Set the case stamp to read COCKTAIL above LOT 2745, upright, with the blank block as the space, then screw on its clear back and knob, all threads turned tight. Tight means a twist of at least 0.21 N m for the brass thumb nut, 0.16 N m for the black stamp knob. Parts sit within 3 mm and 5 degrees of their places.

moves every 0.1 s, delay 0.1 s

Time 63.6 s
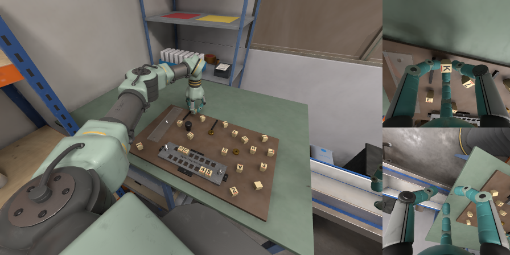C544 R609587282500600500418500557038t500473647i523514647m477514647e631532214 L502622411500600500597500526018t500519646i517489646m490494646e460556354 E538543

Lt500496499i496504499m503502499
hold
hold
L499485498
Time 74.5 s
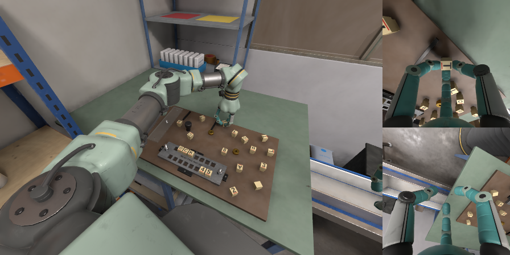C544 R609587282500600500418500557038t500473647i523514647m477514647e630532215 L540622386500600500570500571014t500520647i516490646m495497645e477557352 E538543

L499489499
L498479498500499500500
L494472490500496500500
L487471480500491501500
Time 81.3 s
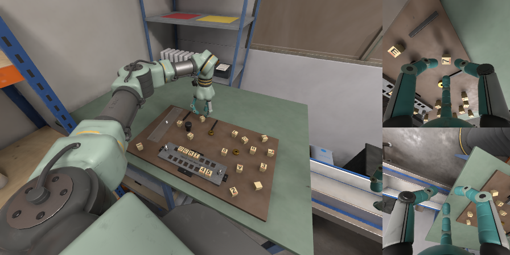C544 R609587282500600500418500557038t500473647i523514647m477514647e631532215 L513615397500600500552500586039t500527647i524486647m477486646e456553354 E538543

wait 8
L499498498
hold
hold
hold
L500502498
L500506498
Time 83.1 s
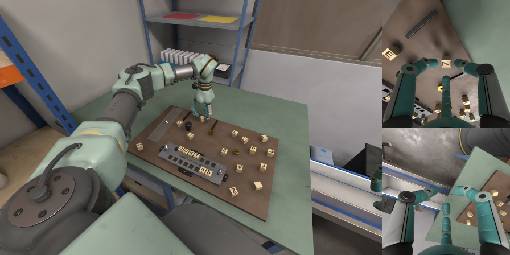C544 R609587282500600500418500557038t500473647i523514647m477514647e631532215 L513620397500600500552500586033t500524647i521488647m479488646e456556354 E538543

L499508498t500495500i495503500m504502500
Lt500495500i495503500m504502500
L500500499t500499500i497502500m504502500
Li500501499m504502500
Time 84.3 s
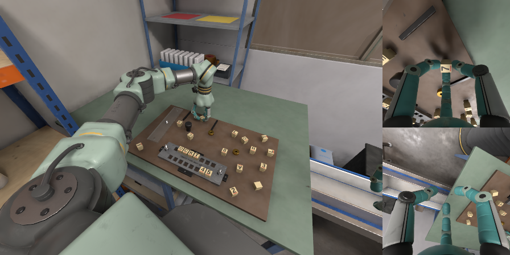C544 R609587282500600500418500557038t500473647i523514647m477514647e631533215 L513623397500600500552500586020t500520647i518490646m489494646e456558354 E538543

hold
L499489498m503502499
L499479497500501500500
L498471490500508500500
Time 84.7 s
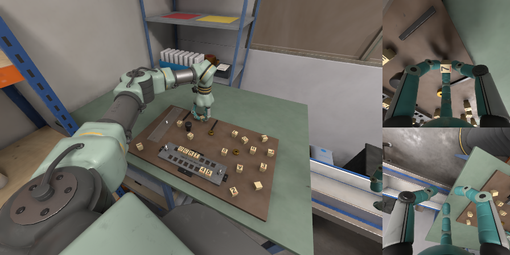C544 R609587282500600500418500557038t500473647i523514647m477514647e631533214 L513620397500600500552499585019t500519647i518490646m489494646e455556354 E538543

L497471480500518500500
L495479466500533500500
L493489454500546500500
L491496444500556501500
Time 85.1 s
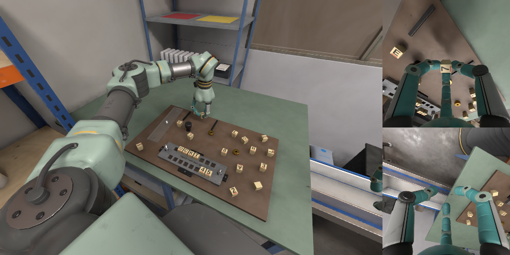C544 R609587282500600500418500557038t500473647i523514647m477514647e630533215 L512613390500600500572499570019t500519647i518490646m489494646e448551354 E538543

L490498439499562500500
L490499435499565500500
L490499435499566500500
L490499435499566500500
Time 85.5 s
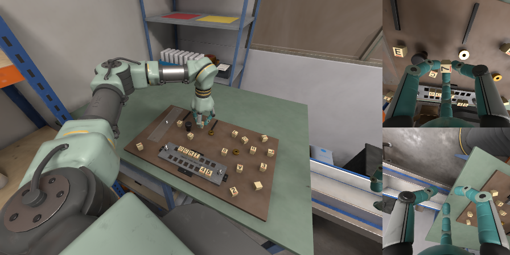C544 R609587282500600500418500557038t500473647i523514647m477514647e631533215 L508613367500600500600500494019t500519647i518490646m489494646e439549352 E538543

L490498435499565500500
L490498435499565500500
L490499435499565500500
L490499438499562499500
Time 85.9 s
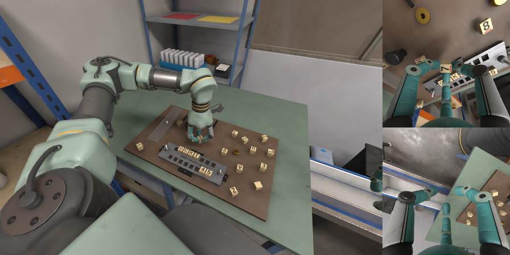C544 R609587282500600500418500557038t500473647i523514647m477514647e631533215 L505613345500600500566500425019t500519647i518490646m489494646e435547352 E538543

L491499443499558499500
L493499454499547499500
L495500465500535500500
L497505479500520500500
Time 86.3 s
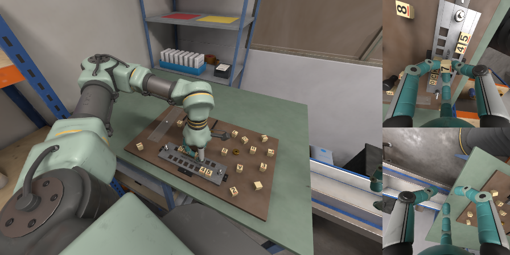C544 R610587282500600500418500557038t500473647i523514647m477514647e631533215 L502613328501600499512499401019t500519647i518490646m489494646e436545352 E538543

L498511490
L499514497499503500500
L499513499
L500508499
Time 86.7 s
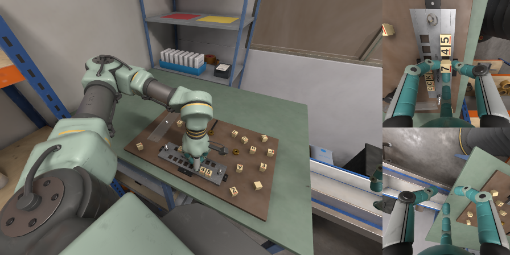C544 R610588282500600500418500557038t500473647i523514647m477514647e631533215 L502617325501600499503499400019t500519647i518490646m489494646e437547352 E538543

hold
L500500499
hold
hold
hold
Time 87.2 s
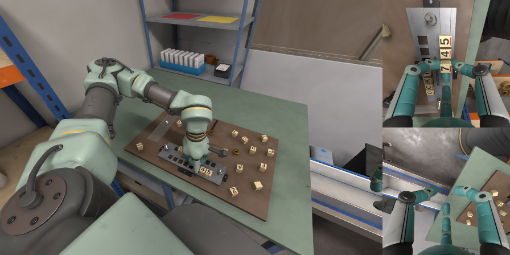C544 R610587282500600500418500557038t500473647i523514647m477514647e631533215 L502618325501600499503499400019t500519647i518490646m489494646e437548352 E538543

hold
L499499500
hold
hold
L500499499
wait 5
L500499499500500498500
L500499499501501497500
hold
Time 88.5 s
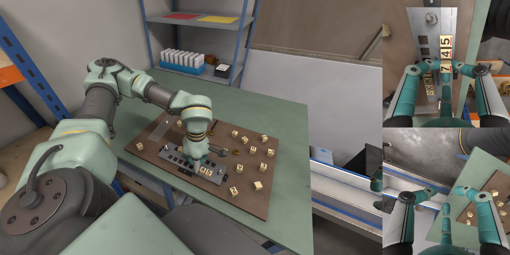C544 R609588282500600500418500557038t500473647i523514647m477514647e631533215 L502618326502600499503499400019t500519647i518490646m489494646e436548352 E538543

L499501498
L499502498
L499504499
L500505499
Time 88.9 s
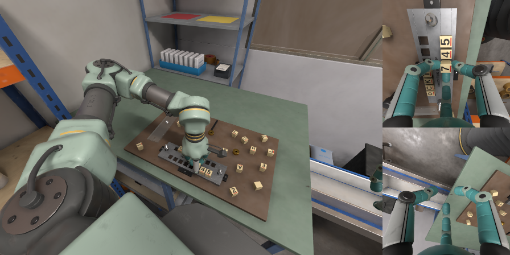C544 R610587282500600500418500557038t500473647i523514647m477514647e631533215 L502619326503600499502499400019t500519647i518490646m489494646e436549352 E538543

L500505499
L500503499
hold
hold
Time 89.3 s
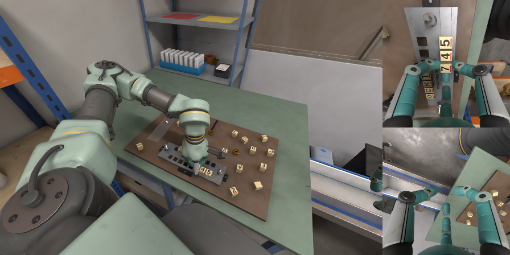C544 R610588282500600500418500557038t500473647i523514647m477514647e631533215 L502621326503600499503499400019t500519647i518490646m489494646e436550352 E538543

L499499499
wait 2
L499501499
L499503499t500498499m502502498
Lt500499500i499501500m501501500
Lt500501500i501500500m499499500
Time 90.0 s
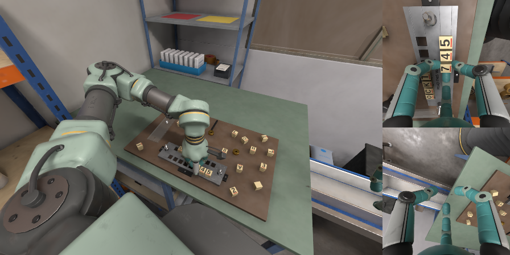C544 R610587282500600500418500557038t500473647i523514647m477514647e631533215 L502622326503600499502499400019t500520647i518490647m489494646e436551352 E538543

L500498499t500502500i502499500m498499500
L500496499t500503500i503498500m497498500
L500488499t500504500i504498500m496498500
L501479497500499500500t500504500m491494500
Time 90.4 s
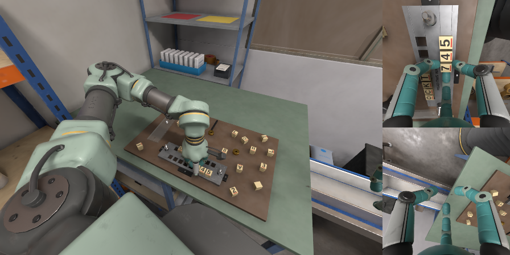C544 R610587282500600500418500557038t500473647i523514647m477514647e631533215 L502622326503600499502499400025t500522647i520488647m487493646e436550352 E538543

L509473491499493500500i501499500m492495500
L520472484499484500500i501500500m493496500
L536481472499472501500t500502500i501499500m495498501
L549489463500462502500m497499500
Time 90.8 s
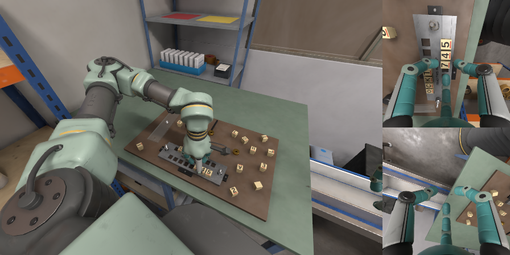C544 R610587282500600500418500557038t500473647i523514647m477514647e631533215 L508613321504600499519498402036t500526647i523487647m478487647e444546353 E538543

L557496456500456503500
L558499455500455502500
L549501461500461502500
L536503469500470501500
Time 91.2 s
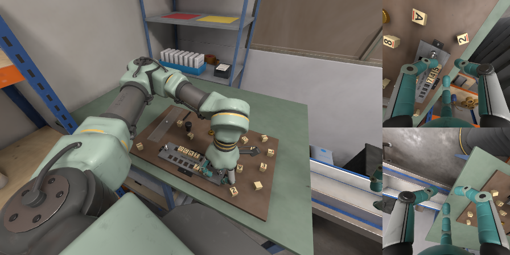C544 R609588282500600500418500557038t500473647i523514647m477514647e630533215 L525612309500600500560500420038t500527647i523486647m477487646e474550353 E538543

L520506482500482500500
L508508492
L501507498
hold
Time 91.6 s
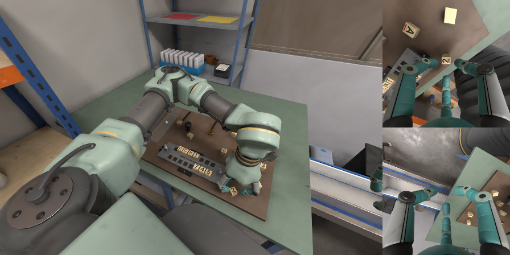C544 R609587282500600500418500557038t500473647i523514647m477514647e630533215 L533615303500600500575500434038t500527647i523486647m476487646e483554351 E538543

hold
hold
hold
hold
hold
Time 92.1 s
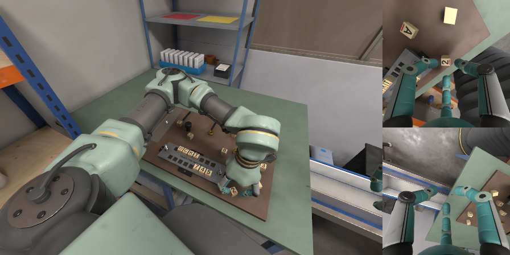C544 R609588282500600500418500557038t500473647i523514647m477514647e630533215 L533615303500600500575500434038t500527647i523486647m476487646e483554351 E538543

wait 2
L498502500
L498506501
L498512501
L498515500t500495500i496503500m503502500
L498516499t500494500i495503500m504502500
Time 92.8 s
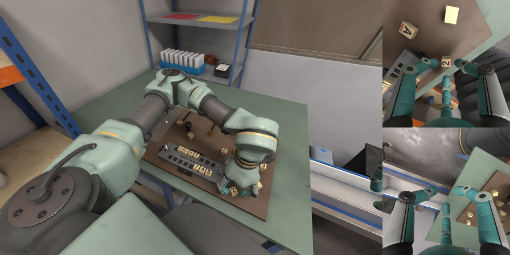C544 R609588282500600500418500557038t500473647i523514647m477514647e630533215 L532619303500600500575500434037t500526647i523487647m477487646e482556351 E538543

L499514499t500494500i495503500m504502500
L499509499t500494500i495503500m504502500
Lt500494500i495503500m504502500
Lt500499499i499501499m504502500
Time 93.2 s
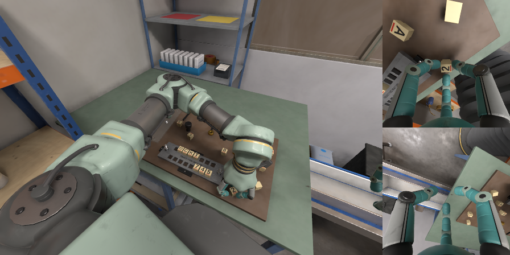C544 R609588282500600500418500557038t500473647i523514647m477514647e630533215 L532623303500600500575500434025t500519647i518489647m482490646e482559351 E538543

Lt500500499i500501499m504502500
Lm504502500
Lm504502500
Lm504502500
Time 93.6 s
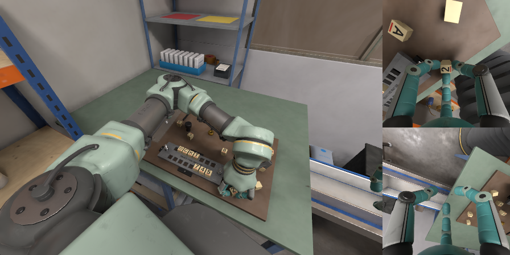C544 R609588282500600500418500557038t500473647i523514647m477514647e630533215 L532623303500600500575500434022t500520647i518489647m486492647e482559351 E538543

Lm504502500
Lm504503500
Li498501499m501501499
Lt500496499i495503498m504502498
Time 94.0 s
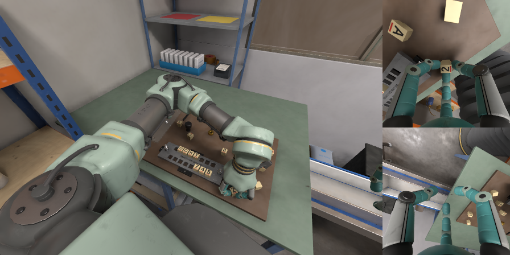C544 R609588282500600500418500557038t500473647i523514647m477514647e630533215 L532623303500600500575500434020t500520647i518489647m489494647e482559351 E538543

hold
hold
L499485500m503502498
L497471501500501500500
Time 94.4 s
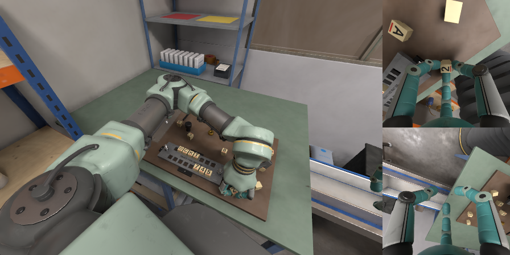C544 R609588282500600500418500557038t500473647i523514647m477514647e630533215 L532623303500600500575500434019t500519647i517489647m489494647e482558351 E538543

L488460508500507500500t500496498
L475460516500516500500
L457471530500528500500
L441485540500538500500
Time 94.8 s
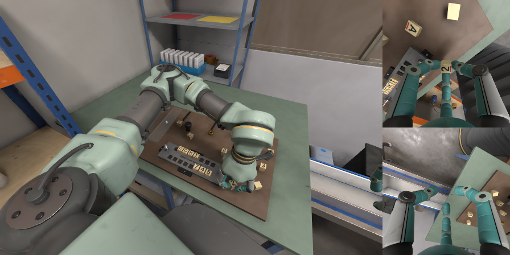C544 R609588282500600500418500557038t500473647i523514647m477514647e630533215 L525609308500600500563500423019t500519646i517489647m489494646e472548354 E538543

L431495547500544500500
L430499548500546499500
L441506540500540499500
L456514530500531500500
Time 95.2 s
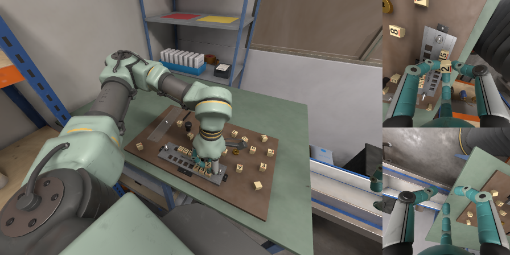C544 R609587282500600500418500557038t500473647i523514647m477514647e631533215 L506608322501600500523500403019t500519646i517489647m489494646e438543352 E538543

L475519517500518501500
L489520508
L497518501
L500514499t500497499i496504498
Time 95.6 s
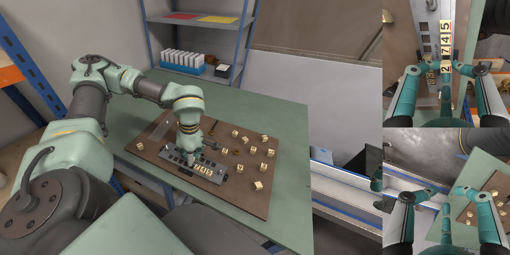C544 R610587282500600500418500557038t500473647i523514647m477514647e631533215 L497615329501600499502499400019t500519646i517489647m489494646e430547350 E538543

L500508498
hold
hold
hold
